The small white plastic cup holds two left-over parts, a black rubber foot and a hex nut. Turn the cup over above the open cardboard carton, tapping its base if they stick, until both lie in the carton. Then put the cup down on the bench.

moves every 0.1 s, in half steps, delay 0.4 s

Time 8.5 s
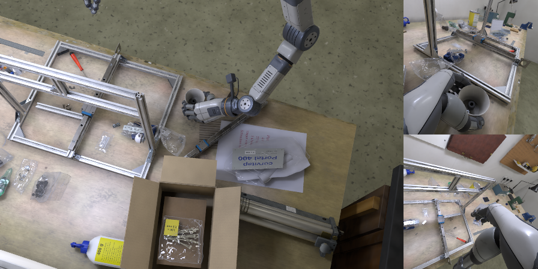C569 R452717425500600499411500455096t515488623i521606624m504606625r487607622l472604602e450672501 L504819404463567564587500550060t515492624i521417625m504416625r488415622l473416609e581751424

Lt500488500i500505500
Li500506500m500503499r500502500l500501500
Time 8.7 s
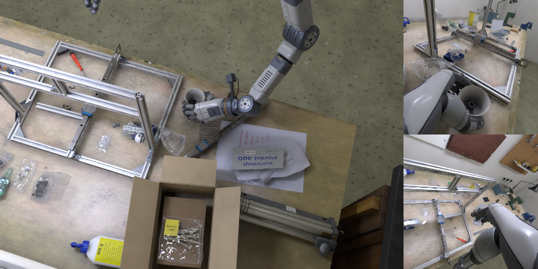C569 R452717425500600499411500455096t515488623i521606624m504606625r487607622l472604602e450672501 L504819404463567564587500550060t515493624i521417625m504419625r488419622l473419609e581751424

L500494500m500505499
L500486500
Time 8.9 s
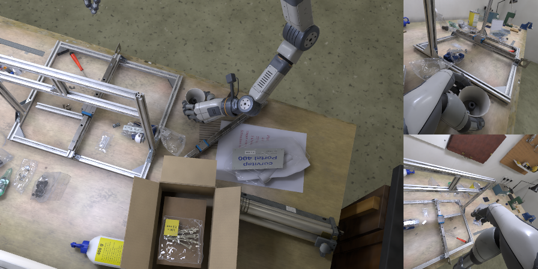C569 R452717425500600499411500455096t515488623i521606624m504606625r487607622l472604602e450672501 L504819404463567564587500550060t515493624i521417625m504419626r488421622l473421609e581751424

L500468500m500504500
L502450499
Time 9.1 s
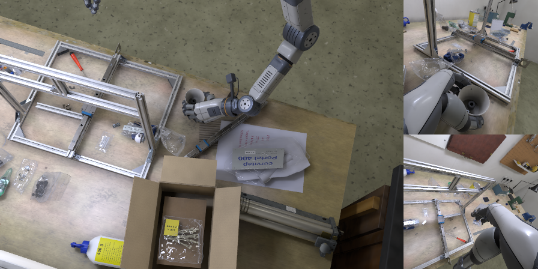C569 R452717425500600499411500455096t515488623i521606624m504606625r487607622l472604602e450672501 L504819404463567564587500550058t515490624i521417625m504417626r488422622l473421609e581751424

L500436500
L499436498
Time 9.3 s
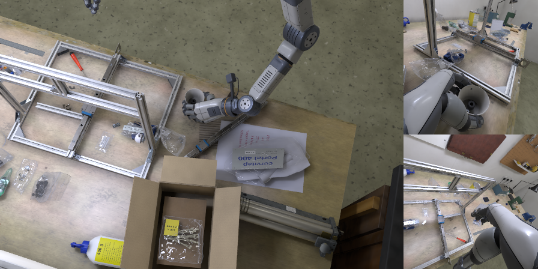C569 R452717425500600499411500455096t515488623i521606624m504606625r487607622l472604602e450672501 L504819404463567564587500550057t515490625i521418625m504418625r488423622l473421609e581751424

L499454498
L500474500
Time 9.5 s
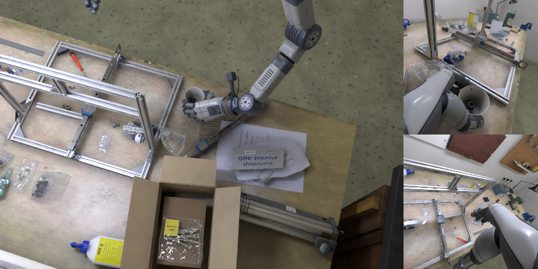C569 R452717425500600499411500455096t515488623i521606624m504606625r487607622l472604602e450672501 L504814405463567564587500550056t515490625i521418625m504419625r488424622l473422609e585749424

L500490500
hold
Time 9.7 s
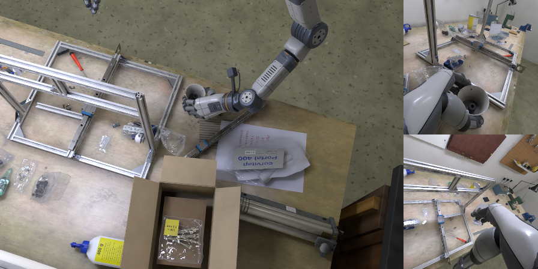C569 R452717425500600499411500455096t515488623i521606624m504606625r487607622l472604602e450672501 L504809405463567564587500550056t515490625i521418625m504419626r488424622l473422609e587748424

L500500500
hold
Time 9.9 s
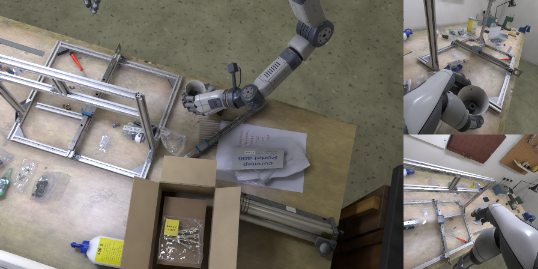C569 R452717425500600499411500455096t515488623i521606624m504606625r487607622l472604602e450672501 L504803404463567564587500550056t515490625i521418625m504419626r488424622l473422609e590747424

L500498500
L499490496500498500500
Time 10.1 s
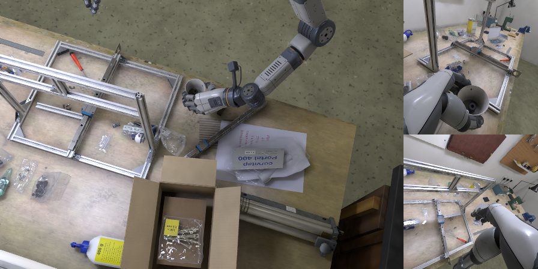C569 R452717425500600499411500455096t515488623i521606624m504606625r487607622l472604602e450672501 L504802404463567564587500550056t515490625i521418625m504419626r488424622l473422609e591746424

L499476487501496502500
L499448470500488504500
L500426451499480507500
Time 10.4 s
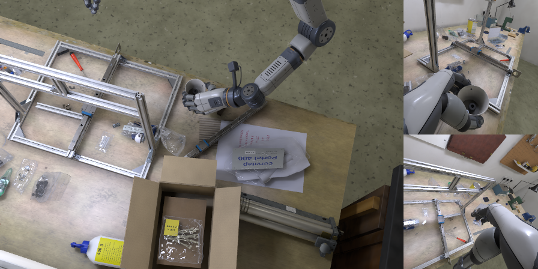C569 R452717425500600499411500455096t515488623i521606624m504606625r487607622l472604602e450672501 L504802404463567564587500550056t515490625i521418625m504419626r488424622l473422609e591746424

L499416429498474512500
L499420412497468514500
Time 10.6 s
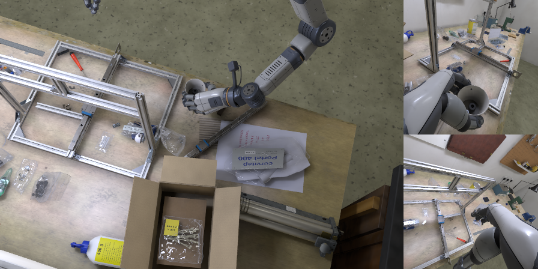C569 R452717425500600499411500455096t515488623i521606624m504606625r487607622l472604602e450672501 L504800404462567564586500551056t515490625i521418625m504419626r488424622l473422609e591746424

L497434402493466516500
L496446394489464515500
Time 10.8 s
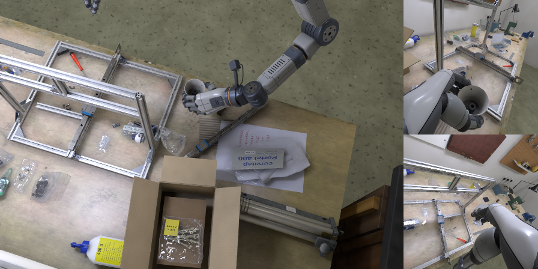C569 R452717425500600499411500455096t515488623i521606624m504606625r487607622l472604602e450672501 L504793400457566562583502556056t515490625i521418625m504419626r488424622l473422609e593745424

L496458387484464513500
L495468386478466511500
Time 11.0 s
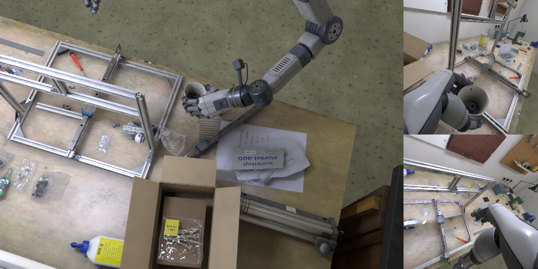C569 R452717425500600499411500455096t515488623i521606624m504606625r487607622l472604602e450672501 L503784391448565556576506564056t515490625i521418625m504419626r488424622l473422609e595743423

L494474384473466509500
L494482384469468504500
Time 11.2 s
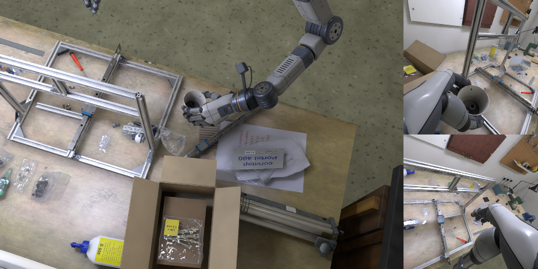C569 R452717425500600499411500455096t515488623i521606624m504606625r487607622l472604602e450672501 L502776376435563543564515576056t515490625i521418625m504419626r488424622l473422609e594744422

L493488382465468499500
L492496383461468494500
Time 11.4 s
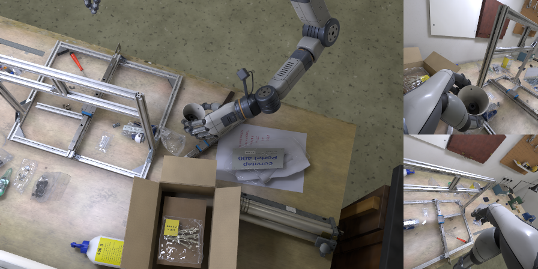C569 R452717425500600499411500455096t515488623i521606624m504606625r487607622l472604602e450672501 L502773366429562533556521581056t515490625i521418625m504419626r488424622l473422609e593744421

L490502385457468489500
L488506384455468484500
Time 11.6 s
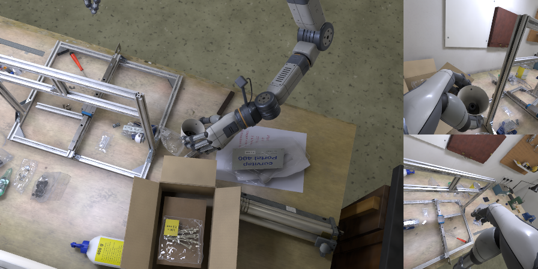C569 R452717425500600499411500455096t515488623i521606624m504606625r487607622l472604602e450672501 L501770353424563517545531584056t515490625i521418625m504419626r488424622l473422609e589746419

L486512391455468475500
L487514398453470469500
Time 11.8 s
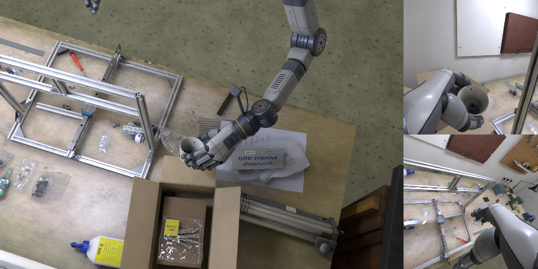C569 R452717425500600499411500455096t515488623i521606624m504606625r487607622l472604602e450672501 L500769339424565500535542584056t515490625i521418625m504419626r488424622l473422609e584748415

L487514419455474464500
L491514441458478459500t502492499
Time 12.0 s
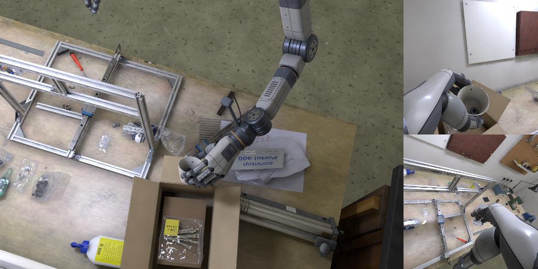C569 R452717425500600499411500455096t515488623i521606624m504606625r487607622l472604602e450672501 L499769325428566480527554580056t515490625i521418625m504419626r488424622l473422609e579749411

L490512470462484455500
L491506489465490451500
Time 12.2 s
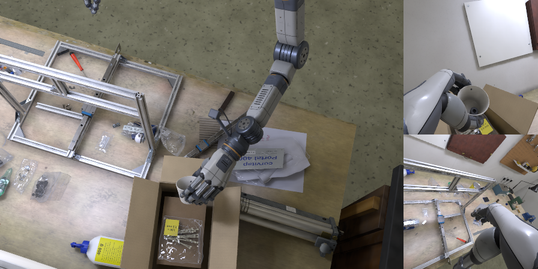C569 R452717425500600499411500455096t515488623i521606624m504606625r487607622l472604602e450672501 L498771313438568461523564573056t515490625i521418625m504419626r488424622l473422609e572750406

L493506499469496450500
L494504502473500448500
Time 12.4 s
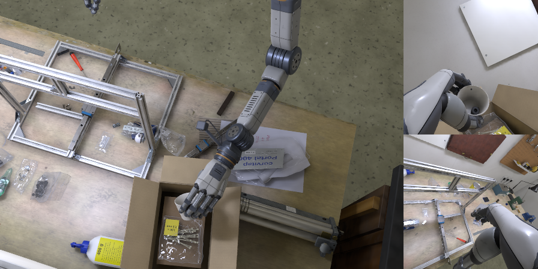C569 R452717425500600499411500455096t515488623i521606624m504606625r487607622l472604602e450672501 L498772304452567444526572564056t515490625i521418625m504419626r488424622l473422609e566749402

L494502502473502448500t499492500
L494502502473504448500
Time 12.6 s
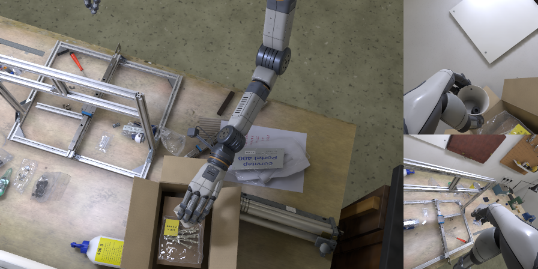C569 R452717425500600499411500455096t515488623i521606624m504606625r487607622l472604602e450672501 L498773300470565430539575554056t516490624i521418625m504419626r488424622l473422609e556750403

L494502502473504448500
L495504504475504448500
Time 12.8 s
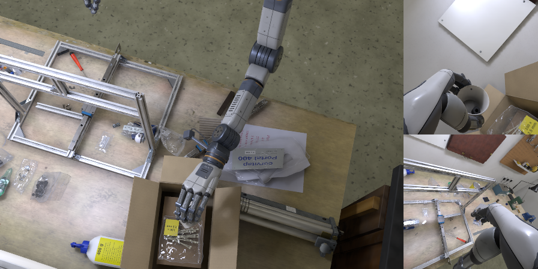C569 R452717425500600499411500455096t515488623i521606624m504606625r487607622l472604602e450672501 L498773300480563425550573548056t516490624i521418625m504419626r488424622l473422609e554750404

L497504503475506450500
L496504501473506448500
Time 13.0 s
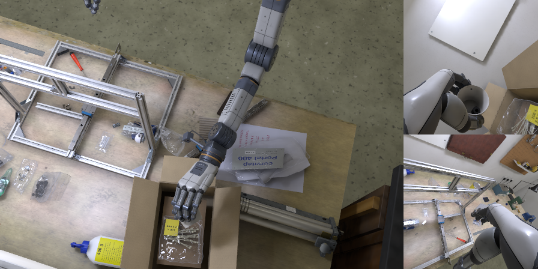C569 R452717425500600499411500455096t515488623i521606624m504606625r487607622l472604602e450672501 L497773300494556417567564538056t515490624i521418625m504419626r488424622l473422609e550751406

L498506501473504448500
L499506503475504450500
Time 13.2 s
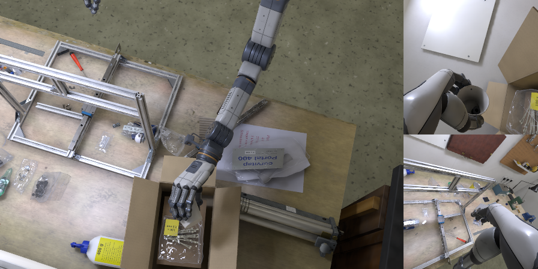C569 R452717425500600499411500455096t515488623i521606624m504606625r487607622l472604602e450672501 L497773300501550413577555533056t515490624i521418625m504419626r488424622l473422609e549751407

L499506503475504450500
L498506501474504452500
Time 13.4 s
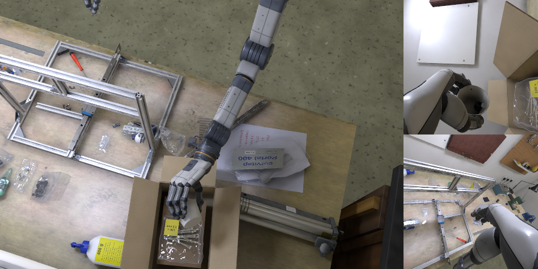C569 R452717425500600499411500455096t515488623i521606624m504606625r487607622l472604602e450672501 L497773300508540409587542526056t515490624i521418625m504419626r488424622l473422609e548751407

L498504501478504457500
L500504500484504465500
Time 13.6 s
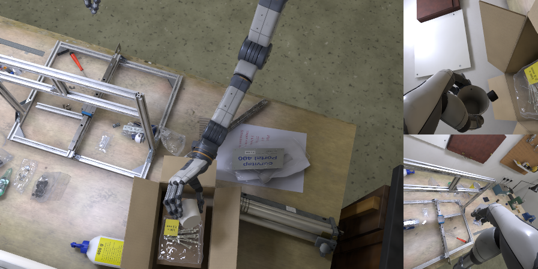C569 R452717425500600499411500455096t515488623i521606624m504606625r487607622l472604602e450672501 L497773300514528405594527522056t515490624i521418625m504419626r488424622l473422609e546751408

L502502499490502480500
L502500499494500491500
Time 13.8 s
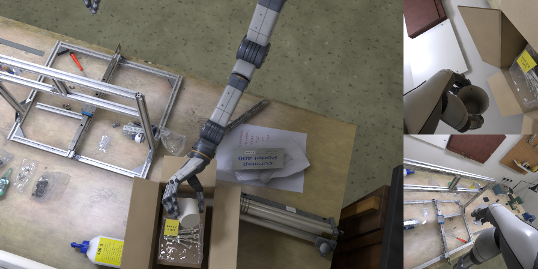C569 R452717425500600499411500455096t515488623i521606624m504606625r487607622l472604602e450672501 L497774300517516403598510518056t515490624i521418625m504419626r488424622l473422609e545751408

hold
hold
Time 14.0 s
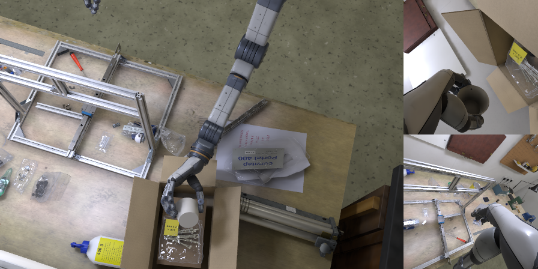C569 R452717425500600499411500455096t515488623i521606624m504606625r487607622l472604602e450672501 L497774300517506402599496517056t515490624i521418625m504419626r488424622l473422609e544751408

L499500503
L500496511506502509500
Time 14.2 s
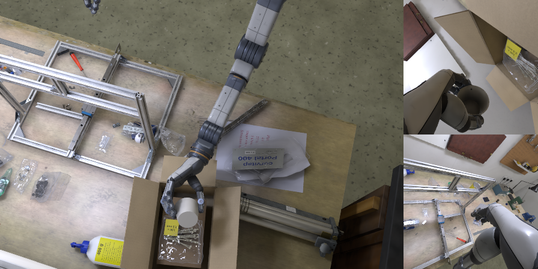C569 R452717425500600499411500455096t515488623i521606624m504606625r487607622l472604602e450672501 L497773300517501401598491516056t515490624i521418625m504419626r488424622l473422609e544751408

L502494521513502521500
L505488533519502531500
L505486543526504539500
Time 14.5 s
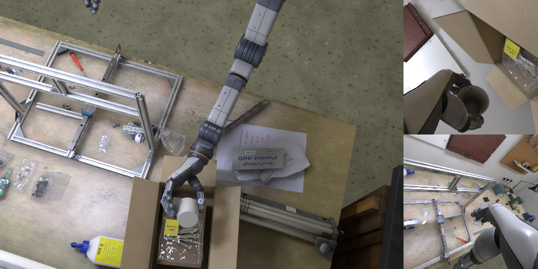C569 R452717425500600499411500455096t515488623i521606624m504606625r487607622l472604602e450672501 L497774300517501401598490517056t515490624i521418625m504419626r488424622l473422609e543751409

L506486552531506544500
L508486553533508545500e546510533
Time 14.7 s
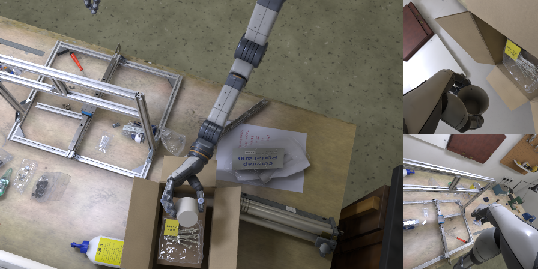C569 R452717425500600499411500455096t515488623i521606624m504606625r487607622l472604602e450672501 L497773301516503401598492516056t515490624i521418625m504419626r488424622l473422609e544751409

L506486553533508545500e543506532
L507486555535508544500
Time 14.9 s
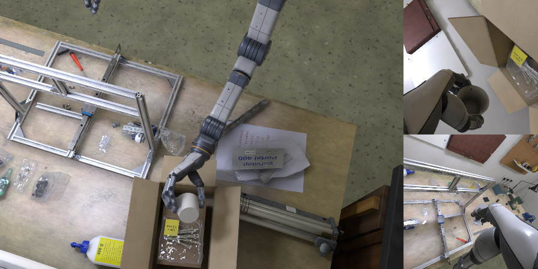C569 R452717425500600499411500455096t515488623i521606624m504606625r487607622l472604602e450672501 L498773305515512402599502515056t515490624i521418625m504419626r488424622l473422609e547752412

L507488555539508543500
L509490555540510540500
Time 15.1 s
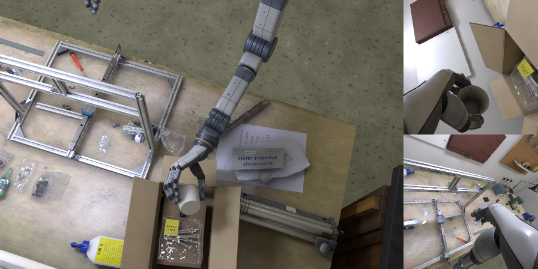C569 R452717425500600499411500455096t515488623i521606624m504606625r487607622l472604602e450672501 L498771310509525404598517514056t515490624i521418625m504419626r488424622l473422609e553754416

L510492556541512537500
L510492556542512535500
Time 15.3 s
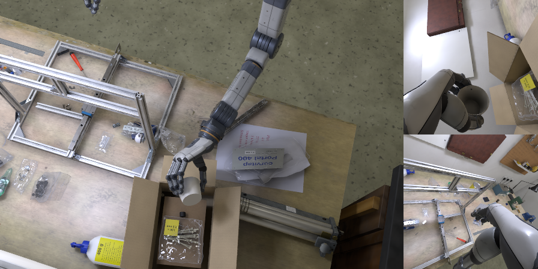C569 R452717425500600499411500455096t515488623i521606624m504606625r487607622l472604602e450672501 L498770316501538408594532514056t515490624i521418625m504419626r488424622l473422609e557755420

L510494556546510533500e559488507
L508496557547512531500e574478492
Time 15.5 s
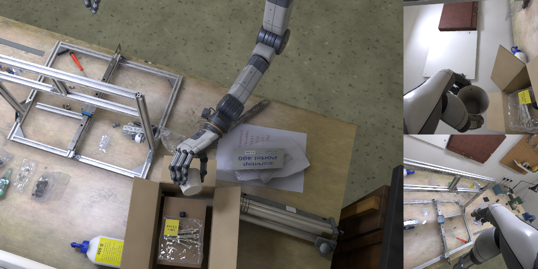C569 R452717425500600499411500455096t515488623i521606624m504606625r487607622l472604602e450672501 L499770323490550414588544516056t515490624i521418625m504419626r488424622l473422609e562755423

L508498562548514528500e576474486
L508502563549514526500e562476494
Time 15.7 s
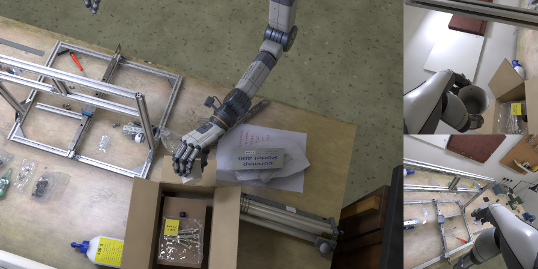C569 R452717425500600499411500455096t515488623i521606624m504606625r487607622l472604602e450672501 L499769330478561424582554520056t515490624i521418625m504419626r488424622l473422609e568754425

L509506565551514520500e548478500
L508506568552514516500
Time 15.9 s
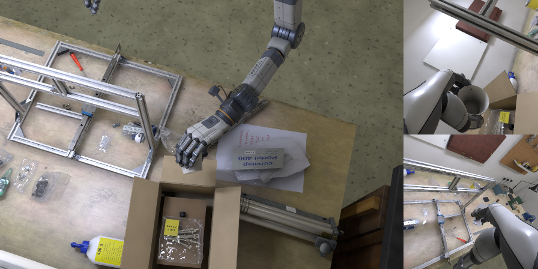C569 R452717425500600499411500455096t515488623i521606624m504606625r487607622l472604602e450672501 L500769337467569436576560526056t515490624i521418625m504419626r488424622l473422609e574753426

L507510571553514513500
L506516573554514511500
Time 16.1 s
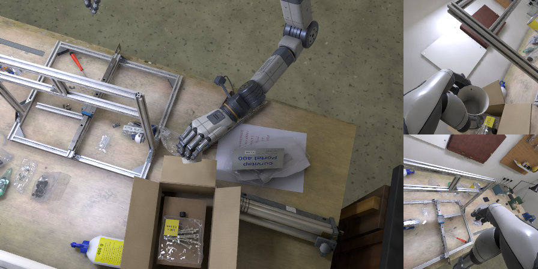C569 R452717425500600499411500455096t515488623i521606624m504606625r487607622l472604602e450672501 L500769344456576452570562534056t515490624i521418625m504419626r488424622l473422609e583750425

L505524578554516506500
L506532584555518502500
